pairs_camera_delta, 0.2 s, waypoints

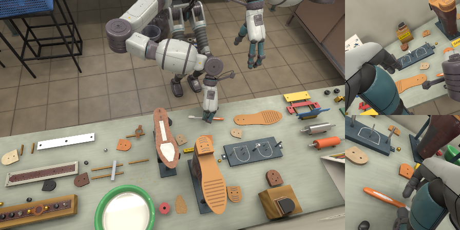R 173 4 1036, -6 56 83, -14 82 -56, 12, tips 24 35 133, 26 80 135, 8 54 93. L 308 -265 884, -3 51 86, -31 -82 47, 119, tips 22 14 152, 30 -130 154, 6 -130 154. Base. Camera 909, 3 -51 -86

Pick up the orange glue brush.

R: position x=+0 y=+3 z=+0 grip=-1 thumb thumb_x=+0 thumb_y=+0 thumb_z=+0 index index_x=+0 index_y=+0 index_z=+0 middle middle_x=+0 middle_y=+0 middle_z=+0 | L: position x=+0 y=+0 z=+0
